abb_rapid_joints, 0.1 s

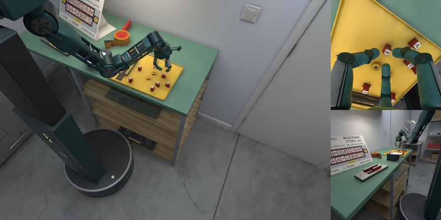R joints 44 26 95 23 -87 137, 457 -325 978, 1 -14 -99, -100 -4 0, 29, tips 0 -22 152, 20 11 153, -20 12 153. Torso joints 757. Base. Camera -354 -683 1836, 52 21 -82, 44 -90 5
MoveAbsJ [44.3,26.5,94.8,23.5,-87.3,136.5], vmax, fine, tool0;
g_MoveTo 29.0;
Set_thumb [0.0,-22.5,152.4];
Set_index [19.7,11.4,152.7];
Set_middle [-20.0,11.6,152.6];
Set_torso [756.5];
Set_base [0.0,0.0,0.0];

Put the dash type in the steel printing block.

MoveAbsJ [44.1,24.9,92.3,23.5,-83.5,134.3], vmax, fine, tool0;
g_MoveTo 29.1;
Set_index [20.3,11.4,152.6];
Set_middle [-20.2,11.5,152.5];
